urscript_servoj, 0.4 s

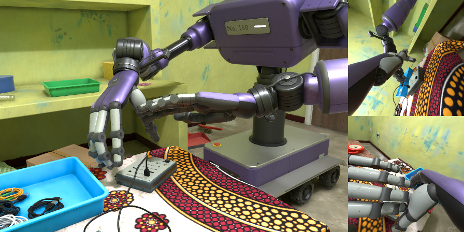R joints 88 0 -63 70 50 -63 39, 921 230 92, -15 29 -95, 89 46 0, 168, tips 24 -22 215, 37 182 218, 7 183 219, -22 184 213, -49 181 180. L joints 66 72 -66 125 8 -19 33, 816 323 85, 66 -9 -75, -43 78 -46, 37, tips 105 -178 128, 36 -231 189, 8 -253 193, -30 -243 181, -73 -201 162. Torso joints 78. Camera 1246 933 393, -53 -81 -26, -83 55 -2
servoj([1.5358, 0.0000, -1.0980, 1.2174, 0.8718, -1.1068, 0.6812]) # right
rq_move(0) # right
set_thumb([0.024, -0.022, 0.215]) # right
set_index([0.037, 0.182, 0.218]) # right
set_middle([0.007, 0.183, 0.219]) # right
set_ring([-0.022, 0.184, 0.213]) # right
set_little([-0.049, 0.181, 0.180]) # right
servoj([1.1532, 1.2514, -1.1532, 2.1766, 0.1343, -0.3360, 0.5805]) # left
rq_move(199) # left
set_thumb([0.105, -0.178, 0.128]) # left
set_index([0.036, -0.231, 0.189]) # left
set_middle([0.008, -0.253, 0.193]) # left
set_ring([-0.030, -0.243, 0.181]) # left
set_little([-0.073, -0.201, 0.162]) # left
set_torso([0.078])

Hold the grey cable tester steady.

servoj([1.5367, -0.0123, -1.1127, 1.2146, 0.8418, -1.1148, 0.7125]) # right
set_thumb([0.029, -0.016, 0.217]) # right
servoj([1.1423, 1.2516, -1.1391, 2.1802, 0.1089, -0.3053, 0.5837]) # left
rq_move(255) # left
set_thumb([0.051, -0.091, 0.148]) # left
set_index([0.030, -0.085, 0.218]) # left
set_middle([0.010, -0.077, 0.141]) # left
set_ring([-0.018, -0.070, 0.133]) # left
set_little([-0.042, -0.073, 0.134]) # left
